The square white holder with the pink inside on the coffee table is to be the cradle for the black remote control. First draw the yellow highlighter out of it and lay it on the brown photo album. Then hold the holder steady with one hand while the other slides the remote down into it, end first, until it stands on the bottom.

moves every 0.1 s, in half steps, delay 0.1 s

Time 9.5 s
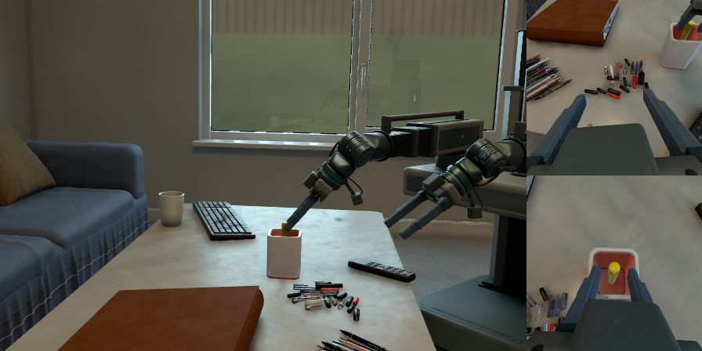C510 R515593589440579510517500599037e571543600 L570582546422562489486500599080e638543569

R490508503499500492500
hold
R499498502
hold
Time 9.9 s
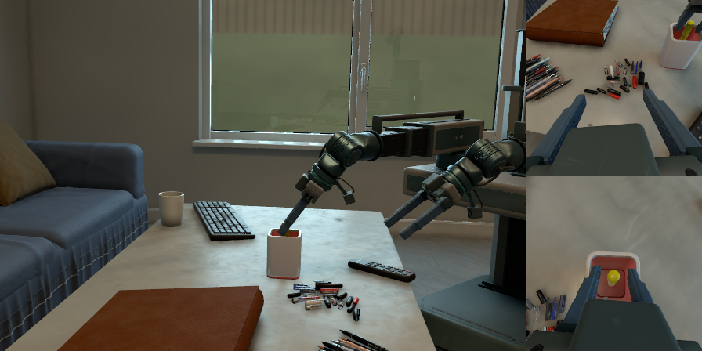C510 R512595589444582509517500599037e565543601 L570582546422562489486500599080e638543569

R502498501500500500494
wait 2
R500496500
R500496500500500500494
hold
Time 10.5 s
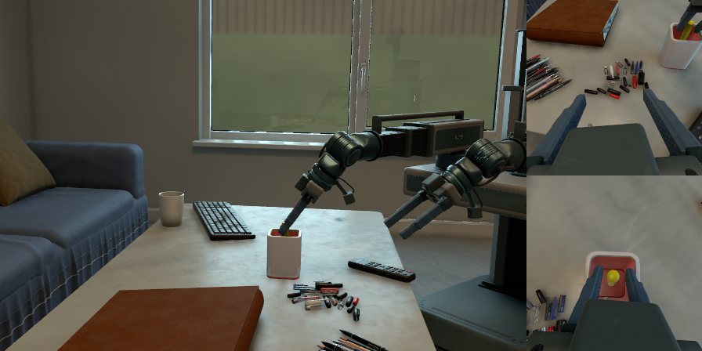C510 R512595589444582510517500599031e565543601 L570582546422562489486500599080e638543569

R502498501500500500494
hold
R502496501500500500494
hold
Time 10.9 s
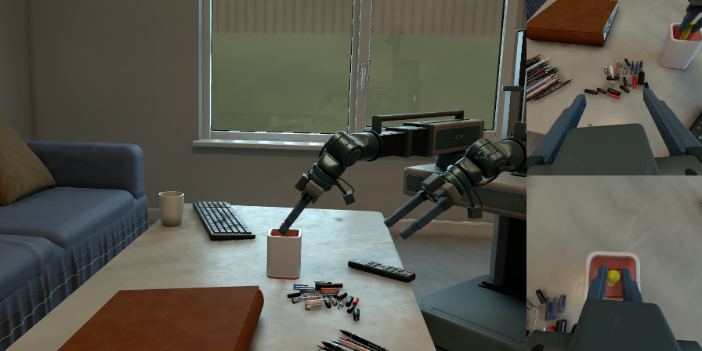C510 R512595589444582510517500599019e565543601 L570582546422562489486500599080e638543569

R500496500499500502494
hold
R502498501500500500500
R502498501
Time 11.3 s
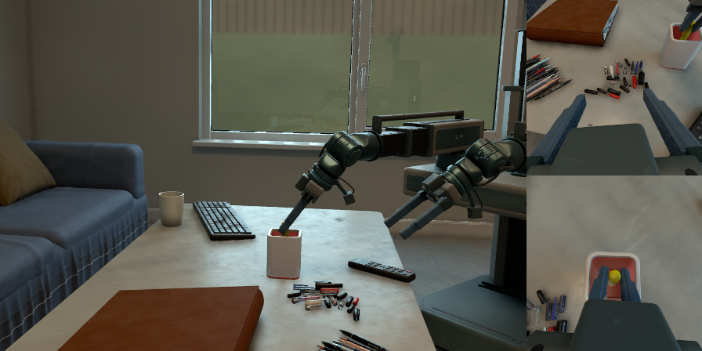C510 R512595589444582509517500599015e565543601 L570582546422562489486500599080e638543569

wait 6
R502494501 L502494501
R502482501e503486500 L502482501e502486501
R502468501e503472500 L502468501e500472500
R502452501e503460500 L502454501e503460500
